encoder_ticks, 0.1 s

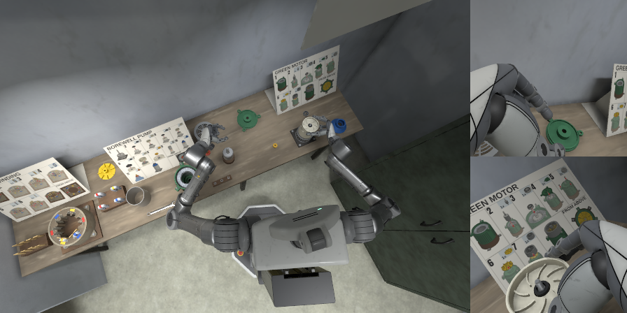R joints 6 47 -28 120 7 -40 109, 614 -244 166, 43 72 -54, 86 -51 1, 86, tips 10 -2 134, 25 103 138, 7 98 135, -11 47 60. L joints 9 41 -2 139 46 -72 74, 553 238 289, 19 -74 -64, -97 -25 0, 21, tips 14 -25 134, 17 -77 135, 7 -47 80, -11 -44 71. Torso joints 812. Base. Camera 97 202 1436, 28 -1 -96, -7 -100 -1
2113,2583,1724,3411,2130,1596,3290,86,10,-2,134,25,103,138,7,98,135,-11,47,60,2147,2511,2026,3628,2575,1230,2893,21,14,-25,134,17,-77,135,7,-47,80,-11,-44,71,812,0,0,2048

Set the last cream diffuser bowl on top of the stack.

2108,2575,1723,3400,2124,1605,3286,71,6,15,135,26,103,137,7,87,134,-11,46,61,2147,2511,2026,3628,2575,1231,2893,21,15,-25,134,17,-76,135,7,-47,80,-11,-43,71,812,0,0,2048
